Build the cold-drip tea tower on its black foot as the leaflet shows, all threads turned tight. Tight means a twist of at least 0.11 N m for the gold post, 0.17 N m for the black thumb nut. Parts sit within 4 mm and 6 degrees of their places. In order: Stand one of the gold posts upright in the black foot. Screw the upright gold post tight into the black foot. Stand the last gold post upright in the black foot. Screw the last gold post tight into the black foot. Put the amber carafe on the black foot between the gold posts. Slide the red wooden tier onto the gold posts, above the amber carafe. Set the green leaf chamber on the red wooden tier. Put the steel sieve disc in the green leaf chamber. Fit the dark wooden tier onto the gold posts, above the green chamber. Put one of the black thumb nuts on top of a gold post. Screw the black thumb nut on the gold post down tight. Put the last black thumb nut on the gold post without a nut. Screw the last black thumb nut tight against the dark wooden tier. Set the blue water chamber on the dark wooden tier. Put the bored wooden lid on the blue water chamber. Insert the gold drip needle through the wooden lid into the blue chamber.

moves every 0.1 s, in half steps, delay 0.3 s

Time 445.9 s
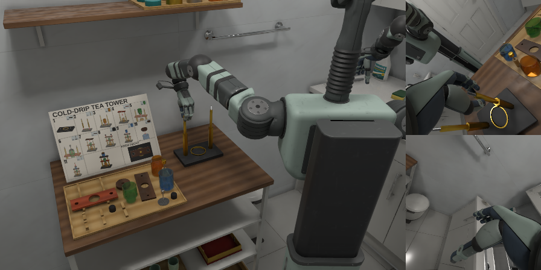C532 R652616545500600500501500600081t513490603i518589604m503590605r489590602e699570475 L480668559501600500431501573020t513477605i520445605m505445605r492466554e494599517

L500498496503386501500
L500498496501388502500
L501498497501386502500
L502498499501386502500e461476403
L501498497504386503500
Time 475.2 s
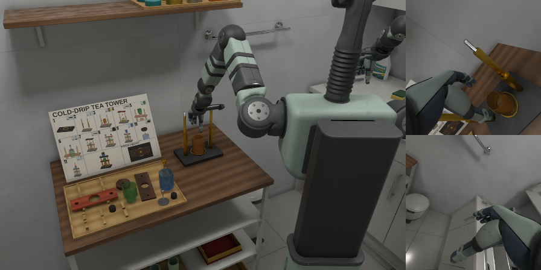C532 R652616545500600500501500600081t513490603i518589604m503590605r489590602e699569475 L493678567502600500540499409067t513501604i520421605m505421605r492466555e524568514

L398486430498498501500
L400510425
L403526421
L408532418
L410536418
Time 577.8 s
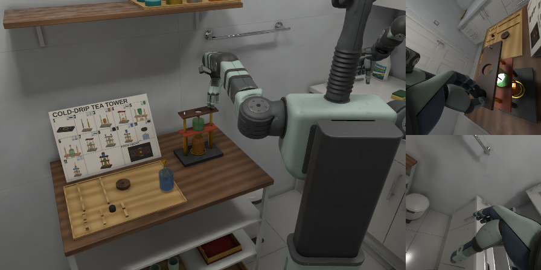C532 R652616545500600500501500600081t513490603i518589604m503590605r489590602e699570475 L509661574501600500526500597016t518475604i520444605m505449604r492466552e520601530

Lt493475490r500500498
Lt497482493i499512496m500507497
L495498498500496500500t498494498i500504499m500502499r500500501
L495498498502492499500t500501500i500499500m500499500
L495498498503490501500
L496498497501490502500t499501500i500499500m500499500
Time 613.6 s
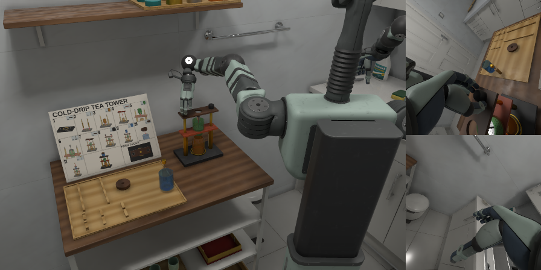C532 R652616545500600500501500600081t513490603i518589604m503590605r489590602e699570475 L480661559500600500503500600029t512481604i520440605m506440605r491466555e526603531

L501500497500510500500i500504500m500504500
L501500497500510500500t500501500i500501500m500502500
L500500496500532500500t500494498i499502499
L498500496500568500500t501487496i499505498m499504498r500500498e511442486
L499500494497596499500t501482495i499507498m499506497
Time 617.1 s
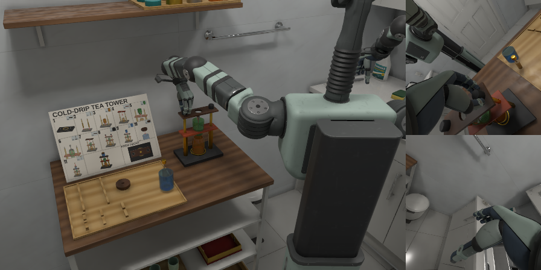C532 R652616545500600500501500600081t513490603i518589604m503590605r489590602e699569475 L480661559500600501465499594017t513475604i520446605m505445605r491464547e499599520

L503498496498558501500
L502498495498522501500
hold
hold
L502498495500494500500t500487496i499506498m500507497
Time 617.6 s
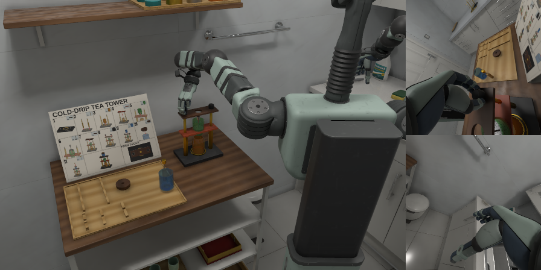C532 R652616545500600500501500600081t513490603i518589604m503590605r489590602e699570475 L480661559500600500537499593017t513475604i520446605m505445605r491464547e511597526

L502498495500492500500t500496499i500502500m500502499e504492498
L502498495500490500500t500501500i500499500m500499500e504492500
L503498496500490500500
L503498496502490499500i500499500m500499500
L500498496503484501500t500501500i500499500m500499500
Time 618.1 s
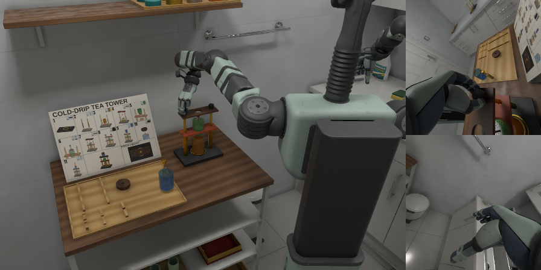C532 R652616545500600500501500600081t513490603i518589604m503590605r489590602e699569475 L480661559501600500534500594019t512476604i520446605m506445605r491464547e511596526

L499498498501452502500t500503500i500497500m500497500
L501498497501418502500t500504500i500496500m500497500
L500500496502396499500t500503500
L498500496503388501500i500499500r500501502
L498498496501386502500r500501504
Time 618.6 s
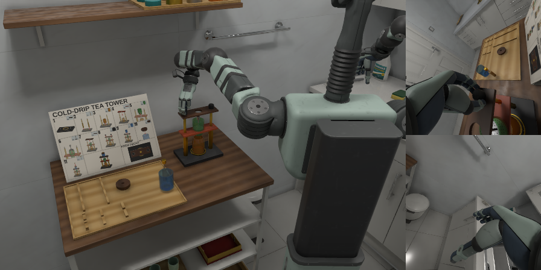C532 R652616545500600500501500600081t513490603i518589604m503590605r489590602e699569475 L480661559500600501508499600025t512479604i520442605m506442605r491464547e506595523

L501498497501386502500m500499500r500502505
L503498496503388501500r500501505
L501498497503386501500r500501504
L500496496503386501500r500500503
L500498496503384501500i500499500
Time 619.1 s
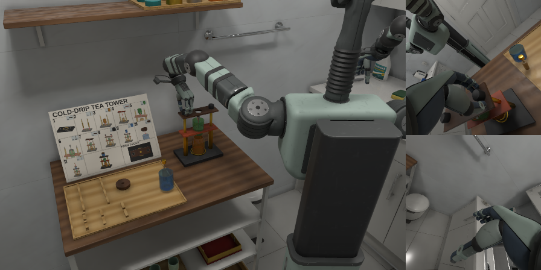C532 R652616545500600500501500600081t513490603i518589604m503590605r489590602e699569475 L480661559500600501421499561029t512481604i520440605m506440605r491466551e491592512

L501498497503386501500
L501498497503386501500e462472405
L501498497503388501500
L501498497503388501500
L501498497503388501500
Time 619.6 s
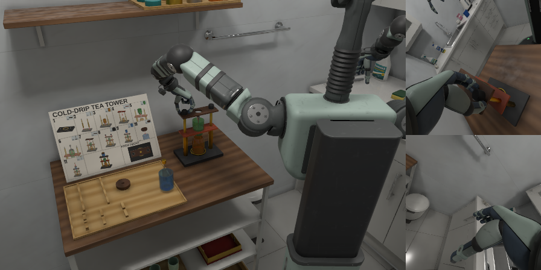C532 R652616544500600500501500600081t513490603i518589604m503590605r489590602e699569475 L481661559499600500407499464029t512481604i520440605m506440605r491466555e480582489

L502498499503386501500e510468466
L502496499504388503500e541442506
L502496499504388503500e564430539
L502498499503388501500
L503498501504388500500
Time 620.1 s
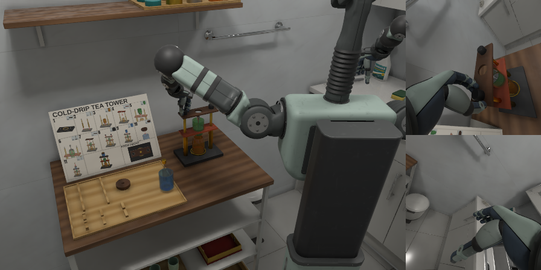C532 R651616544500600500501500600081t513490603i518589604m503590605r489590602e699569475 L481662559500600499481499402029t512481604i520440605m506440605r491466555e480574476

L502498499504388500500
L500498500504386500500
L500498500503388501500
L502498499503386501500
L501498497503386501500
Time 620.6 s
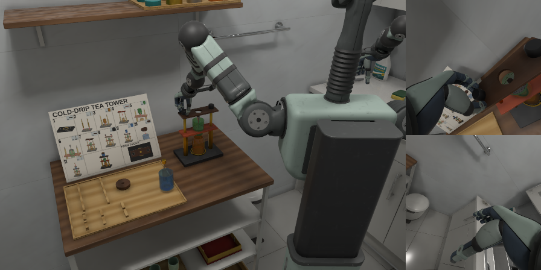C532 R652616545500600500501500600081t513490603i518589604m503590605r489590602e699569475 L481662559500600499573499432029t512481604i520440605m506440605r491466555e499565496

L501500497503386501500
L498500496503388501500
L498500496502386499500e565572573
L498500496502394499500e571578567
L500496500503402501500
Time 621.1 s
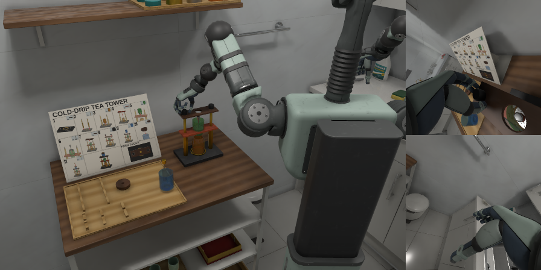C532 R652616545500600500501500600081t513490603i518589604m503590605r489590602e699569475 L481661559500600499599500517029t512481604i520440605m506440605r491466555e514572513

L502498499503404501500e537604547
L503498501504404498500e511590530
L502496499501414497500
L502496495499448498500
L501498493500480500500
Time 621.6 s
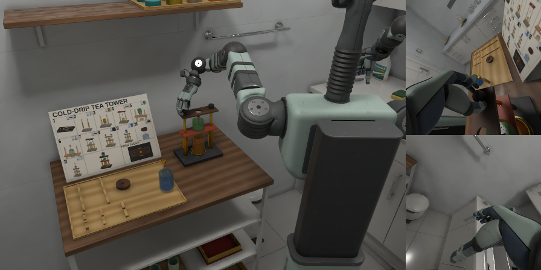C532 R652616545500600500501500600081t513490603i518589604m503590605r489590602e699569475 L480662559500600501543499590029t512481604i520439605m506440605r491466555e527593529

hold
hold
L503500496499504498500t500497500i500502500m500502500
L503500496499508498500t500495500i500505500m500505500
L501500497500510500500t500495500
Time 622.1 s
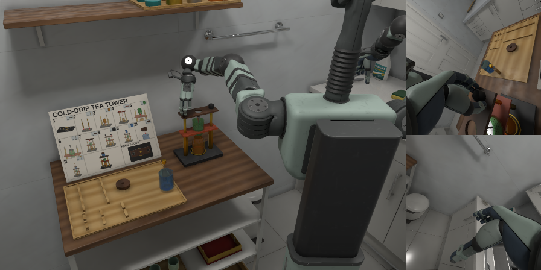C532 R652616544500600500501500600081t513490603i518589604m503590605r489590602e699569475 L480661559500600501504499600029t512481604i520439605m506440605r491466555e526602531

L500498496502510499500t500495500i500505500m500505500
L500498496502510499500t500501500i500505500m500505500
L500498496500514500500t500496499i499502499m500502499
L500500496500546500500t501487496i499504498m499504498r500500498
L498502496500580500500t502479493i498507497m499506496
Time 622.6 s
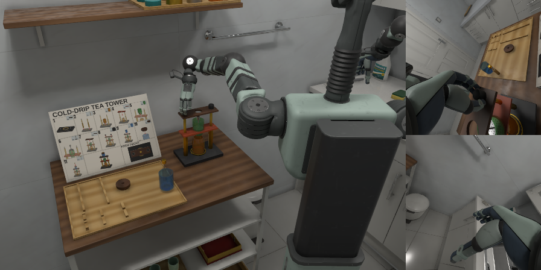C532 R652616545500600500501500600081t513490603i518589604m503590605r489590602e699569475 L480661559501600501510499599021t512477605i520444605m506445605r491466555e527601531

L499498494498600501500i499508498m500507497r500500498
L499498494498610501500i499509498r500500498e485392447
L500498496498614501500t500481494r500500498
L500498496500612500500t500482494m500508497r500500498
L498498496500614500500r500500498
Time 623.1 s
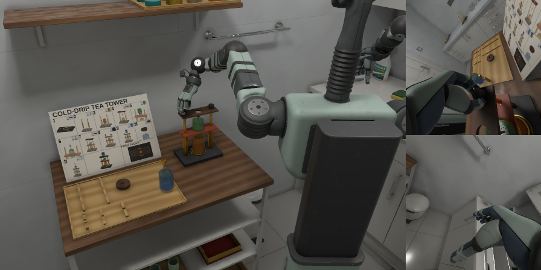C532 R652616545500600500501500600081t513490603i518589604m503590605r489590602e699570475 L481662559501600500565499576017t514475604i520445605m505446604r491466553e525581523

L498500496500612500500
L499500498500614500500t499483494i498510497r500499498
L499498498497614499500
L498498496497614499500
L498498496497612499500r500499498
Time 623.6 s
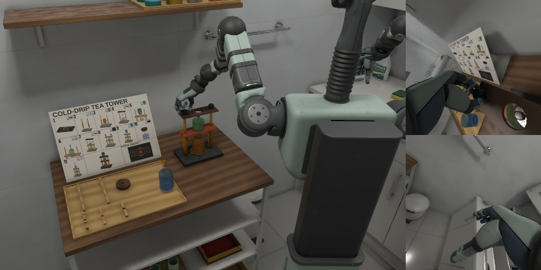C532 R652616545500600500501500600081t513490603i518589604m503590605r489590602e699570475 L481662558501600499600499494017t514475604i521445605m506446605r491466550e521566511

L498498496499612498500e401508422
L499498498499612498500
L501498497498616501500
L501498497498616501500
L502498499498614501500
